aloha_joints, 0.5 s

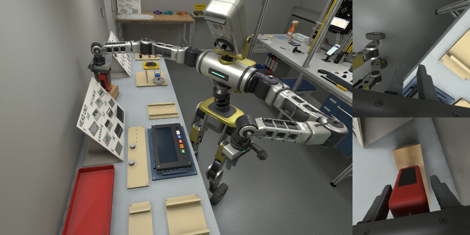R joints 92 72 -91 48 -90 91 -66, 411 -640 1025, 0 0 -100, 66 -75 0, 65. L joints 88 69 -85 118 91 -93 -52, 380 290 1032, 0 0 -100, 98 -20 0, 21. Torso joints 472. Base. Camera 877 424 1645, -57 -51 -64, -70 72 5
[1.541, 1.205, -1.484, 2.056, 1.588, -1.629, -0.916, 0.19, 1.599, 1.264, -1.582, 0.830, -1.578, 1.590, -1.154, 0.59, 0.472, 0.000, 0.000, 0.000]

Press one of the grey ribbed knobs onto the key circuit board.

[1.541, 1.205, -1.484, 2.057, 1.589, -1.629, -0.915, 0.19, 1.781, 1.229, -1.533, 0.815, -1.685, 1.792, -1.145, 0.59, 0.472, 0.000, 0.000, 0.000]
